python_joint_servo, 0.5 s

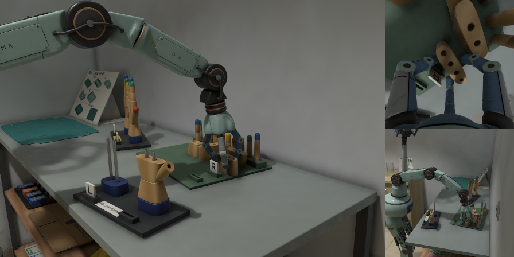R joints 12 62 52 1 50 60, 697 -153 49, 17 -4 -98, 30 -95 9, 52, tips 0 -34 147, 30 17 146, -29 17 147. Torso joints 313. Base. Camera 24 -882 372, 59 78 -22, 79 -61 -3
arm.servo_j([0.213, 1.087, 0.913, 0.020, 0.881, 1.041])
arm.gripper.move(0.052)
arm.move_thumb(0.000, -0.034, 0.147)
arm.move_index(0.030, 0.017, 0.146)
arm.move_middle(-0.029, 0.017, 0.147)
torso.move(0.313)
base.move(0.000, 0.000, 0.000)

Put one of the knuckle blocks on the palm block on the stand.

arm.servo_j([0.213, 1.087, 0.914, 0.020, 0.881, 1.040])
arm.gripper.move(0.024)
arm.move_thumb(0.000, -0.022, 0.147)
arm.move_index(0.023, 0.014, 0.146)
arm.move_middle(-0.022, 0.012, 0.147)
